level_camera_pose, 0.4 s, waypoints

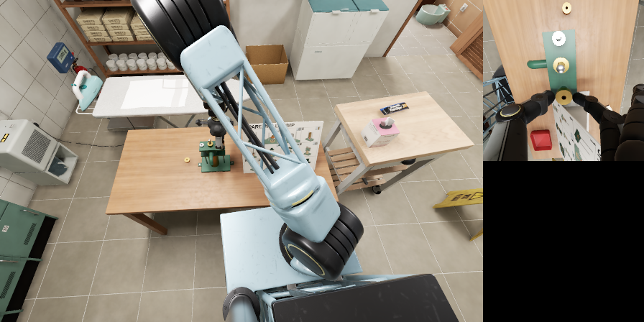R -100 843 593, 0 100 0, 8 0 100, 32, tips 0 -28 176, 30 123 159, 0 27 178, -30 121 159. Base. Camera 1881, 0 87 49, 100 0 0
R475711398500600500508500600032t500500500i500500500m500500500r500500500 B500500500

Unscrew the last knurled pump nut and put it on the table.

R475711398500600500545500589011t500509498i500498502m500487497r500498502
